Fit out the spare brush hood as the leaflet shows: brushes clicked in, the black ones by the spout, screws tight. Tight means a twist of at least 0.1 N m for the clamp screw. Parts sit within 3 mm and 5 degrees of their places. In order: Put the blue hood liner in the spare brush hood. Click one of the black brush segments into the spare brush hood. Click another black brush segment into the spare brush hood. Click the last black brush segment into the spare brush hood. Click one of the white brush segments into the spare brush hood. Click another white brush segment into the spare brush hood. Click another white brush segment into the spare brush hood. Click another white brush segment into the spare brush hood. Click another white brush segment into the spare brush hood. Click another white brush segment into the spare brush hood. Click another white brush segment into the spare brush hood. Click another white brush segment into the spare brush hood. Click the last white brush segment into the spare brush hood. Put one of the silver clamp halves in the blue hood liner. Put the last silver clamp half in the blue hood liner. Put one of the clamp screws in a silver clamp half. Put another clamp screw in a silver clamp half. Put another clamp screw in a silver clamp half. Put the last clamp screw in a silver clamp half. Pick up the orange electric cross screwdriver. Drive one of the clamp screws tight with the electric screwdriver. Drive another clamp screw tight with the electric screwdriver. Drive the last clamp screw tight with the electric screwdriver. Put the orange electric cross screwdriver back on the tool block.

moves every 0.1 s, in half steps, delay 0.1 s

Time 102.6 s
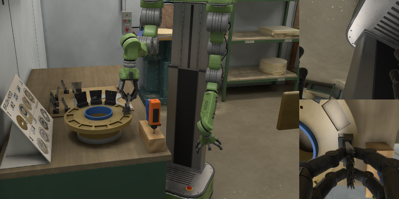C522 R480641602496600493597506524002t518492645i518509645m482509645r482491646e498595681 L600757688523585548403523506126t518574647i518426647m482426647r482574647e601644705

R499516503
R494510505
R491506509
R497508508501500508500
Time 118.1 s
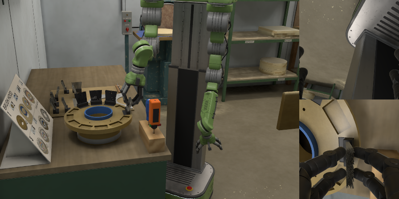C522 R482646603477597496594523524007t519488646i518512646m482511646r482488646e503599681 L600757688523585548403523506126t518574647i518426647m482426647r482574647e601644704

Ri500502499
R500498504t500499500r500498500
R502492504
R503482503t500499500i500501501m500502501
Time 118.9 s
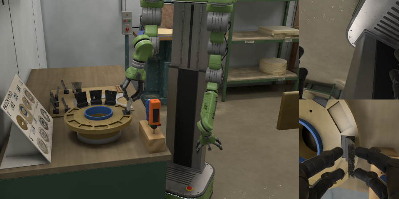C522 R482638604478597496594523524015t519484646i518516646m482515646r482484646e503595681 L600757688523585548403523506126t518574647i518426647m482426647r482574647e601644704

R442452537502500495500t500499500i500501500m500501501r500499501
R421468549503500492500
R404484560504502489500
R398498570503502488500m500501500
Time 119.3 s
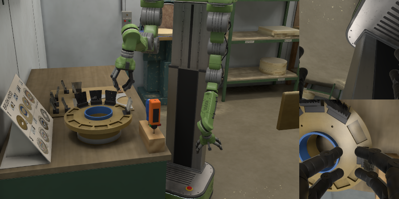C522 R469629612483598497595517524017t519484646i518516646m482516646r482483647e498590685 L600757688523585548403523506126t518574647i518426647m482426647r482574647e601644704

R396506577503500488500e452514535
R399510582503500488500e453516536
R402514585503502488500e455514536
R406516588504502489500e456510535
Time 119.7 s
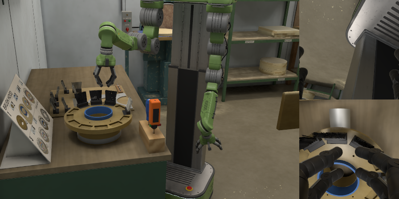C522 R447631628493600499597508524017t519483646i518517646m482517646r482483647e488592693 L600757688523585548403523506126t518574647i518426647m482426647r482574647e601644705

R412518592504500489500
R415518595504500489500
R419522598504500489500e461504535
R421522599504500489500e460504533
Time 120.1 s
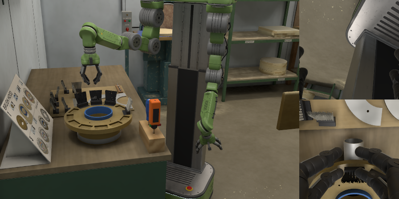C522 R428635648501600501597498524017t519483646i518517646m482517646r482483647e479593701 L600757688523585548403523506126t518574647i518426647m482426647r482574647e601645705

R423524602503502488500e457500532
R426524603503502488500
R428526604504500489500
R432528603504500489500
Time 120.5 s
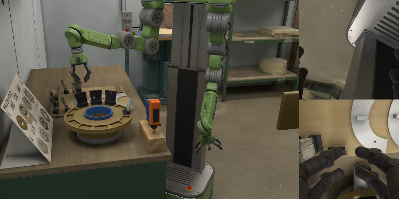C522 R412641670511599502597489523017t519483646i518517646m482517646r482483647e470593708 L600757688523585548403523506126t518574647i518426647m482426647r482574647e601645705

R433530605502500490500e450506531 Le500498500
R435534604503500492500e448508532
R440538601503502492500e448514530 Le500498500
R447540592503502492500e449516527 Le500498500
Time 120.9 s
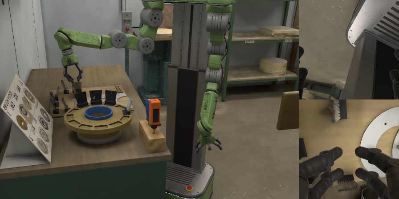C522 R398648692520598504595480523017t519483646i518517646m482517646r482483647e459593715 L600757688523585548403523506126t518574647i518426647m482426647r482574647e601644705

R455536577504500494500e456514524 Le500498500
R466530557503500497500
R481522535502500499500
R493512518
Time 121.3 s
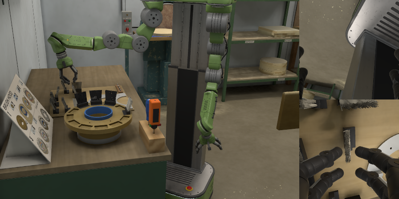C522 R389656707525597505594474522017t519483646i518517646m482517646r482483647e449596720 L600757688523585548403523506126t518574647i518426647m482426647r482574647e601644705

R500504509
hold
R503498501500500500500
hold
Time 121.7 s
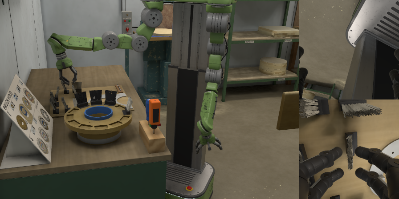C522 R388657708525597506594474522017t519483646i518517646m482517646r482483647e448597721 L600757688523585548403523506126t518574647i518426647m482426647r482574647e601644705

hold
hold
hold
R504496498
R505496498
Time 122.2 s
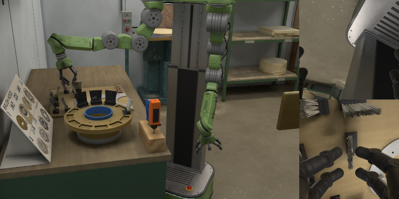C522 R388657708525597506594474522017t519483646i518517646m482517646r482483647e448596721 L600757688523585548403523506126t518574647i518426647m482426647r482574647e601644705

R504496500
hold
hold
R508510503
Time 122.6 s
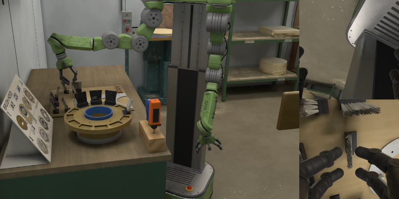C522 R388657708525597506594474522017t519483646i518517646m482517646r482483647e448596721 L600757688523585548403523506126t518574647i518426647m482426647r482574647e601644705

R511524506500498500500
R516538506
R518544505500498500500
R515538504
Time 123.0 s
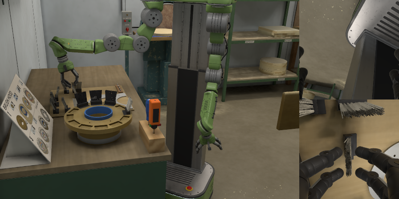C522 R390663709525597506594474523017t519483646i518517646m482517646r482483647e449600722 L600757688523585548403523506126t518574647i518426647m482426647r482574647e601644705

R510524502
R505510502
hold
hold
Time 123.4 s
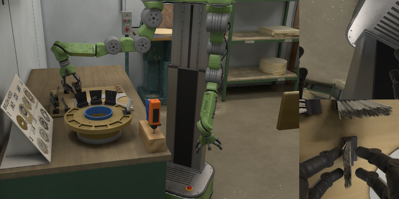C522 R392668709525597506594474523017t519483646i518517646m482517646r482483647e451604722 L600757688523585548403523506126t518574647i518426647m482426647r482574647e601644705

Rt500502500i500498500m500498500r500503500
Rt500504500i500496500m500496500r500505500
Rt500504500m500496500r500505500
Rt500504500i500496500m500495500r500506500
Rt500504500i500496500m500495500r500506500
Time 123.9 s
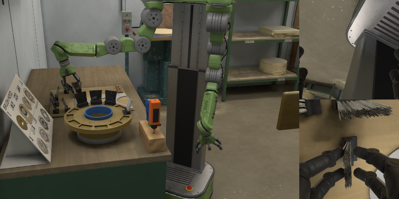C522 R392668709525597506594474523010t519487646i518513646m482514646r482488647e451604722 L600757688523585548403523506126t518574647i518426647m482426647r482574647e601644705

Rt500504500i500496500
Rt500504500i500496500m500501500r500501499
Rt500510495i500485493m500484492r500517491
Rt500521487i500469481m500468480r500533479
Rt500529480i500459469m500457469r500542468
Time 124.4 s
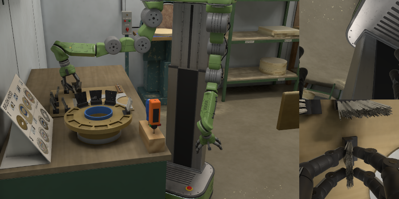C522 R392668709525597506594474523005t519490647i518511647m482512646r482491647e451604722 L600757688523585548403523506126t518574647i518426647m482426647r482574647e601644705

Rt500528482m500459471r500541470
R504490498501502502500i500460471
R506480493501504502500
R513464479502512504500r500540471
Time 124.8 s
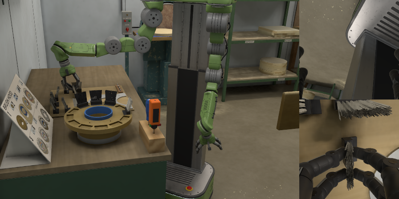C522 R392667709525597506594474523002t519492645i518510645m482510645r482492645e452604722 L600757688523585548403523506126t518574647i518426647m482426647r482574647e601644705

R521452464504524505500
R533440441508536507500
R541434425509548509500e533480472
R548434406509558511500e536470468 Le498498496
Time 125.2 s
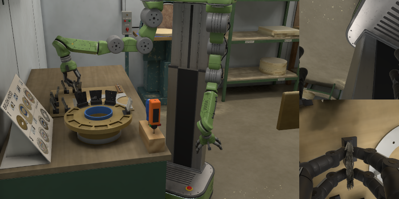C522 R395658701522597505597478506002t519492645i518510645m482510645r482492646e456602720 L600757688523585548403523506126t518574647i518426647m482426647r482574647e601644705

R550436397509566511500e535468465
R553440393509568511500e531470462 Le499500498
R552440391508570512500e528476459
R555440392505570511500e525476458
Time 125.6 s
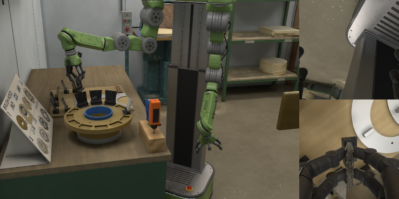C522 R405645680515599504591488461002t519492645i518510645m482510645r482492645e464596712 L600757688523585548403523506126t518574647i518426647m482426647r482574647e601644704

R556438394503570512500e524474456 Le502504505
R559440397502570510500e524474456
R564442397500570511500e525478454
R570446401499570512500e529480456
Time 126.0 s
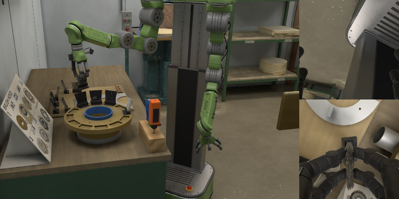C522 R417633657507600502560497420002t519492645i518510645m482510645r482492645e469591703 L600757688523585548403523506126t518574647i518426647m482426647r482574647e601644705

R578454406498572510500e534484458
R588464412496574511500e540492462
R596474420494576511500e547498468
R607486430493576510500e552506474
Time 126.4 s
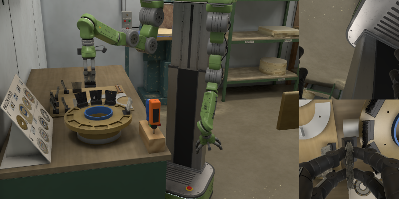C522 R432623636499600500512500401002t519492645i518510645m482510645r482492645e477588694 L600757688523585548403523506126t518574647i518426647m482426647r482574647e601644705

R614494440491576509500e558510483
R617502452491574509500e559520489
R613508463490570507500e555526491 Le498498496
R595512477489558505500e546524499
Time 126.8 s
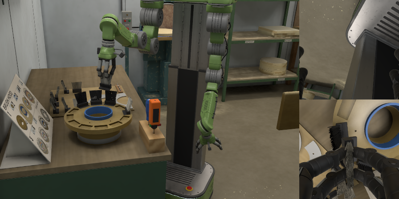C522 R456622623490599498458494409002t519492645i518510645m482510645r482492645e489590690 L600757688523585548403523506126t518574647i518426647m482426647r482574647e602645705

R573512487491544504500e536520502
R546514495495528502500e522522499 Le501502502
R523510498497516499500
R509506500
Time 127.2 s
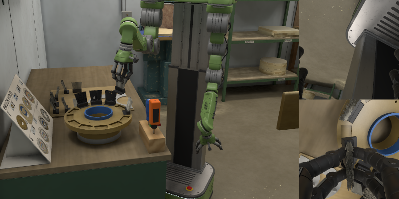C522 R472624619485599496431487429002t519492645i518510645m482510645r482492645e497595689 L600757688523585548403523506126t518574647i518426647m482426647r482574647e601645705

hold
hold
hold
hold
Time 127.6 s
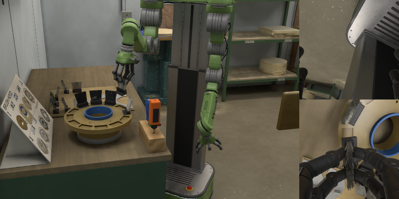C522 R473625618486599496429487431002t519492645i518510645m482510645r482492645e497595689 L600757688523585548403523506126t518574647i518426647m482426647r482574647e601645705

hold
R498500505
Ri500460470r500539472
R499498503
hold
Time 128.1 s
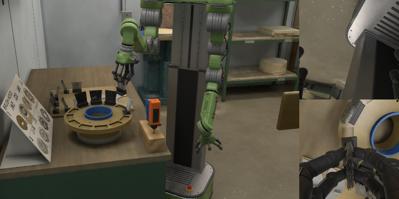C522 R472626619486599496429487431002t519492645i518510645m482510645r482492645e497596690 L600757688523585548403523506126t518574647i518426647m482426647r482574647e601645705

hold
R503524501498500505500e507522506 Le500498500
R504550498496500511500e511544510 Le499498498
R502562499
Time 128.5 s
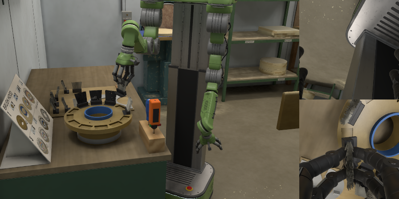C522 R473629618484599495429485431001t519492645i518510645m482510645r482492646e498597690 L600757688523585548403523506126t518574647i518426647m482426647r482574647e601644705

R500558500
R501548502
R501534502
R501522502
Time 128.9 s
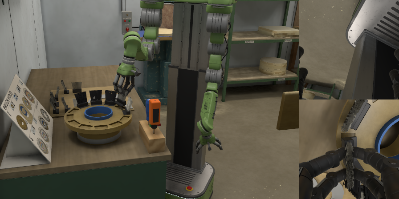C522 R473640618481598495429483431001t519492645i518510645m482510645r482492646e499607691 L600757688523585548403523506126t518574647i518426647m482426647r482574647e601644705

R501516502
R501510497
R501506493498500501500
R504506498490502502500
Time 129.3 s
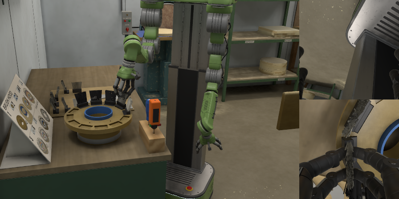C522 R473644617481598494429483431001t519492645i518510645m482510645r482492646e499610692 L600757688523585548403523506126t518574647i518426647m482426647r482574647e601644705

R504506509483502506500
R505508515479500507500
R507510515482500508500
R504516509489500505500
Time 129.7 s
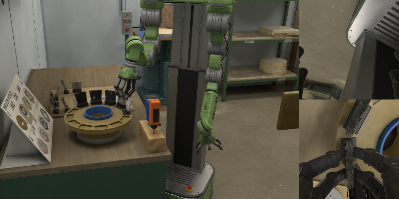C522 R473645619477596483430472434001t519492645i518510645m482510645r482492645e501616697 L600757688523585548403523506126t518574647i518426647m482426647r482574647e601644705

R502520505
R502528504
R500534500
R500534500i500461472r500540471
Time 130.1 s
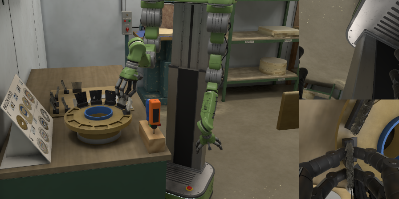C522 R474647620475595479430467436001t519493645i518510645m482510645r482493645e502620701 L600757688523585548403523506126t518574647i518426647m482426647r482574647e601644705

R500532500504500498500
hold
R499532498
hold
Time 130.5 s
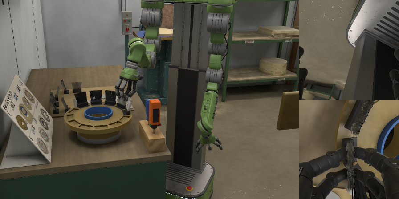C522 R474647620475594478431467436001t519493644i518510645m482510645r482493645e502621701 L600757688523585548403523506126t518574647i518426647m482426647r482574647e601644705

R499536498
R499538498
R499540498
R499536498
R499516498
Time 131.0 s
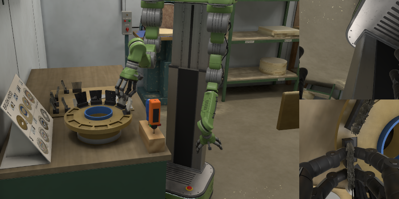C522 R474647620474594478431466436001t519493644i518510645m482511645r482493645e502621701 L600757689523585547403523506126t518574647i518426647m482426647r482574647e601644705

R499496498
R501492497
hold
hold
